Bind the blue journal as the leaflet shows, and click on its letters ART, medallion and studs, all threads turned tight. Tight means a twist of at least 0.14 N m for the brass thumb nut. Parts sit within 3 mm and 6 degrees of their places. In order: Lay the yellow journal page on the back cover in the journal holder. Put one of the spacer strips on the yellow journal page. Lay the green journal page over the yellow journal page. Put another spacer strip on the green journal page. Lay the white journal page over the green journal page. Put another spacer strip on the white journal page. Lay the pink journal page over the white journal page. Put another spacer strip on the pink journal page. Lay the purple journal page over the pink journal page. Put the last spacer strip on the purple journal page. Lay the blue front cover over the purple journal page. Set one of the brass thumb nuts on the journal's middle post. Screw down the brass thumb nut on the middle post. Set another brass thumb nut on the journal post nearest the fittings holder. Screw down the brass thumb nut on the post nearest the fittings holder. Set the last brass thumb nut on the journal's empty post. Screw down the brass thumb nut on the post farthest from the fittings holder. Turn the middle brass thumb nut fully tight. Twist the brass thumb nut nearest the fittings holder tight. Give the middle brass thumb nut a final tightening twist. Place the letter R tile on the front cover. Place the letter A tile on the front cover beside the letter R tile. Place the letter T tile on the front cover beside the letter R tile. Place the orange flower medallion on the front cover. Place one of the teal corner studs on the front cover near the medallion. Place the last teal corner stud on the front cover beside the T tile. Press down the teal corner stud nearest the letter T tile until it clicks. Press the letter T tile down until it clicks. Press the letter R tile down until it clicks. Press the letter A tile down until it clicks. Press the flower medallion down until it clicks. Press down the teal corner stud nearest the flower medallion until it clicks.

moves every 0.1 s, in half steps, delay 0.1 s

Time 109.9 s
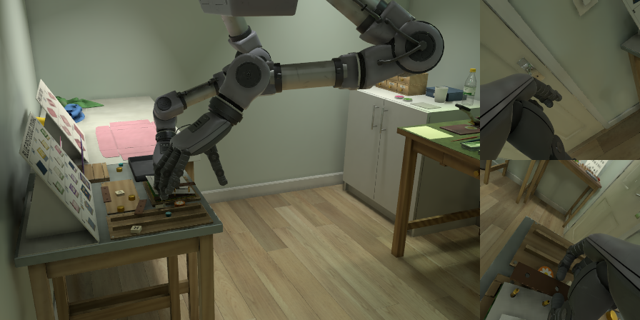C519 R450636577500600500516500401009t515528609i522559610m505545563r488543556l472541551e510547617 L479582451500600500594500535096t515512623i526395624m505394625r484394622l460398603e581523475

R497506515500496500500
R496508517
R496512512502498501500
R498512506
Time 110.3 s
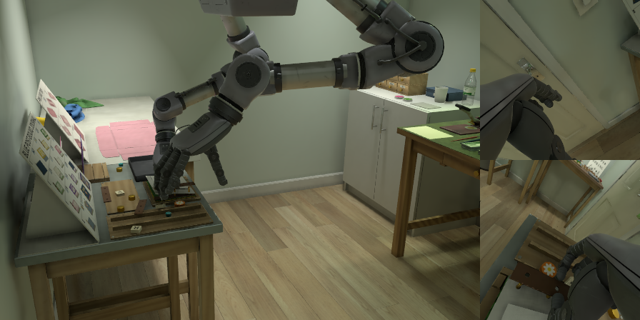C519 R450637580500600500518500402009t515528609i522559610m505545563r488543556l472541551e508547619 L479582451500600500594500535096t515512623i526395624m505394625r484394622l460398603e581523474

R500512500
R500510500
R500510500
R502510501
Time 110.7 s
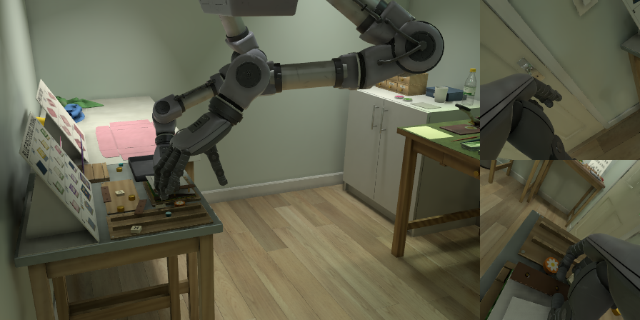C519 R449640580500600500518500402009t515528609i522559610m505545563r488543556l472541551e507548618 L479582451500600500594500535096t515512623i526395624m505394625r484394622l460398603e581523475

R500506500
hold
hold
hold
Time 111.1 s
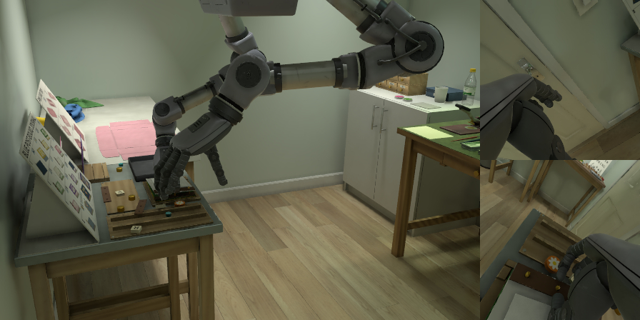C519 R449641580500600500518500402009t515528609i522559610m505545563r488543556l472541551e507548618 L479582451500600500594500535096t515512623i526395624m505394625r484394622l460398603e581523475

R500504500
R500510500
R500514500
R500514500
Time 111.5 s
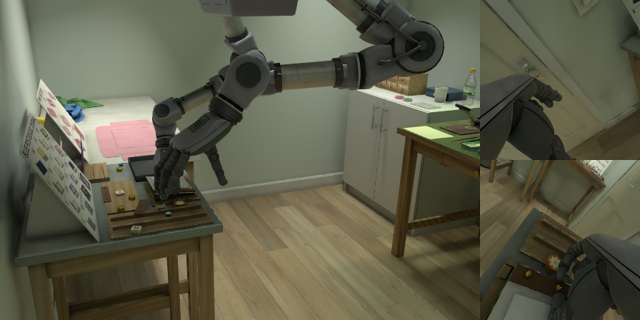C519 R450643580500600500518500402009t515528609i522560610m505545563r488543556l472541551e506549618 L479582451500600500594500535096t515512623i526395624m505394625r484394622l460398603e581523475

R500510500
R500506500t502505498i500496498
R500504500t501502499i500499499
Rt500499500i500501500
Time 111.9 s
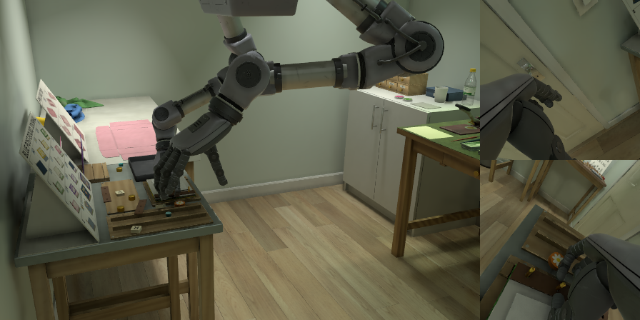C519 R449645580500600500518500402009t515528609i522560610m505545563r488543556l472541551e505549617 L479582451500600500594500535096t515512623i526395624m505394625r484394622l460398603e581523475

hold
Rt500498500i500501500
Rt500497500i500505500m500499504r500498504l500498503
Ri500506500m500499507r500497506l501497505
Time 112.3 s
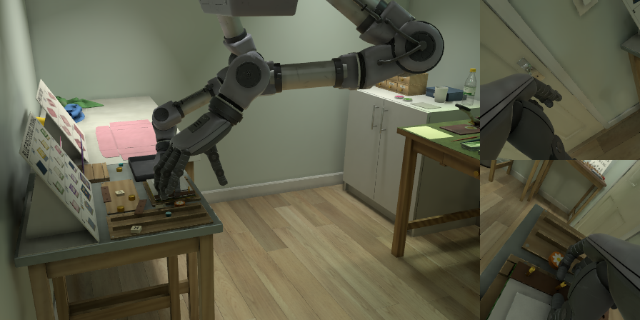C519 R449645580500600500518500402012t515526609i522562610m505544564r488543557l472540551e505549617 L479582451500600500594500535096t515512623i526395624m505394625r484394622l460398603e581523475

Rt500499500m500499507r500497507l501498506
R500498500m500500505r500499504
R500490500r500500502
R500480500t500501500m500500502r500500502l500500501
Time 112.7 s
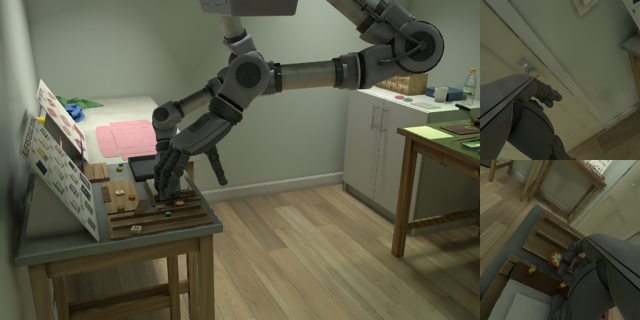C519 R449644580500600500518500402015t515525609i523566610m505544572r489540563l473538557e506549617 L479582451500600500594500535096t515512623i526395624m505394625r484394622l460398603e581523475

R500472500m500500502l500500502
R500468500r500500502
R500478500m500500501
Rm500500501
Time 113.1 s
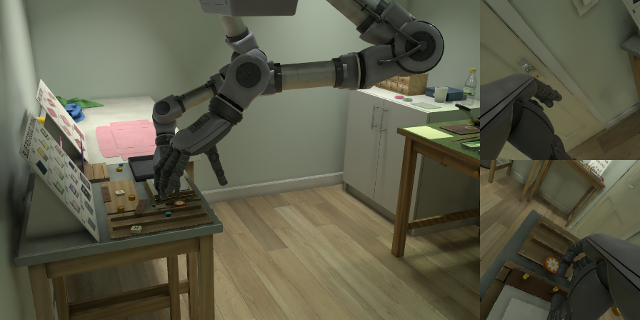C519 R450638580499600500518500402014t515526609i523566610m505544573r489540565l473538559e508547619 L479582451500600500594500535096t515512623i526395624m505394625r484394622l460398603e581523474

hold
hold
Rt500500501i500502502m500500501
Rt500494507i501509510m500501511
Rt500480515i502524516m500511532
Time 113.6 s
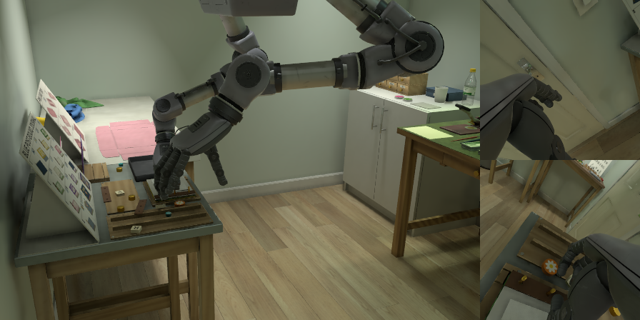C519 R450638580500600500518500402017t515525611i523570614m505543577r489540566l473538559e508547619 L479582451500600500594500535096t515512623i526395624m505394625r484394622l460398603e581523475

Rt500470513i503531512m500539546
Rt500470505i502526503m500559536
Rm500546517
Rt500491499i501505498m500527502
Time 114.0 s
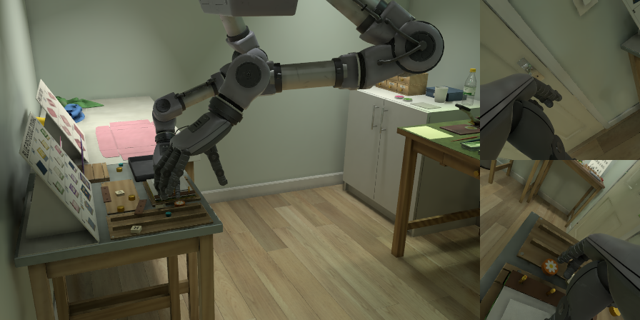C519 R449638580500600500518500402096t515490623i526602625m505600626r489540566l473538559e508547619 L479582451500600500594500535096t515512623i526395624m505394625r484394622l460398603e581523475

hold
hold
hold
hold
R482490512500506500500t500503501i500499500m500496500
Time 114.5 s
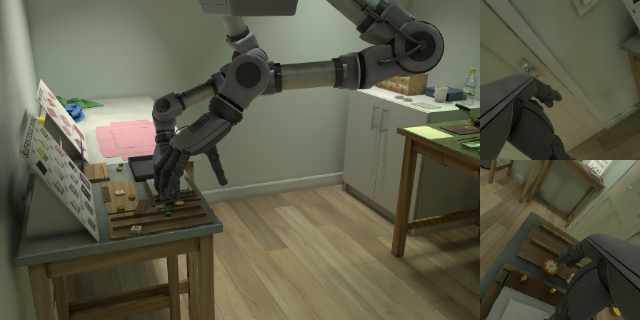C519 R449638580500600500518500402096t515488623i526602626m505606625r489540566l473538559e508547619 L479582451500600500594500535096t515512623i526395624m505394625r484394622l460398603e581523475

R462478522500514500500t500506501i500496500m500493500
R445468532499520502500t500509501i499493499m500490500
R436464535497524500500t500510500i500495498m500490500
R432464540498526499500t500510500m500489500
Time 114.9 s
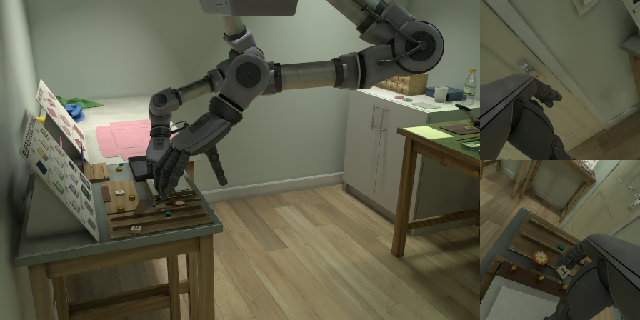C519 R439632586499600500504500400081t515498624i525592626m505596625r489540566l473538559e503545630 L479582451500600500594500535096t515512623i526395624m505394625r484394622l460398603e581523474

R427464541499528502500t500511500i500496499m500489500
R428466542499528502500t500511500i499493500m500489500
R429466541499528502500t500511500i499490500m500489500
R427468541499528502500t500511500i499490500m500489500
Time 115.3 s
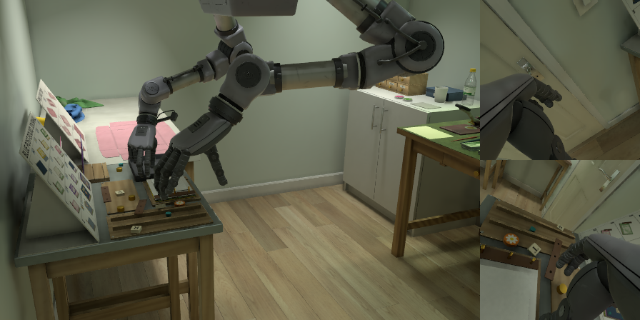C519 R423624595499600499483499401057t515511624i524585625m505582625r489540566l473538559e492539644 L479582451500600500594500535096t515512623i526395624m505394625r484394622l460398603e581523474

R428470542499528502500t500510500i499490500m500489500
R427472544499528502500t500510500i499490500m500489500
R427472544499528502500t500509500i499489500m500490500
R428474539499528502500t500510500i499489500m500495500
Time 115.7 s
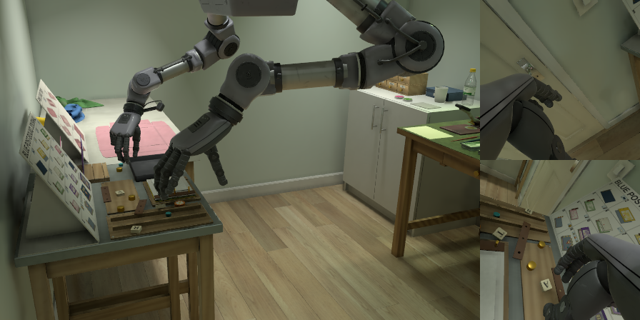C519 R409618603498600498465498406034t515522624i523573625m505569625r489540566l473538559e482533654 L479582451500600500594500535096t515512623i526395624m505394625r484394622l460398603e581523474

R425474543500530500500t500509500i499490500m500495500
R424476544500530500500t500503500i500495500m500496500
R425476543499528502500i500499500m500499500
R427476541499528502500t500504499i500497499m500497499r500500499l500500499
